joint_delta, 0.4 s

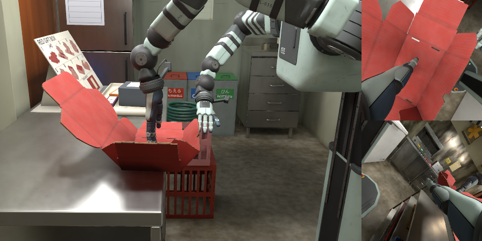R joints 83 80 52 114 20 -26 -146, 300 -235 821, 2 26 -96, 8 96 26, 25, tips 46 87 62, 22 121 82, 3 129 86, -15 122 82. L joints 116 -15 33 78 31 -52 -7, 411 -7 926, -77 21 -60, -57 16 80, 23, tips 47 -87 62, 23 -120 82, 4 -127 89, -15 -122 82. Torso joints 773. Base. Camera 426 906 1244, -3 -95 -31, -100 2 2

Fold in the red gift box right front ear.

R529464519470515480544501t500500501i500500500m500500500r500499500 L472492485476495504494499t500500500i500500500m500497497r499500500 B500500500
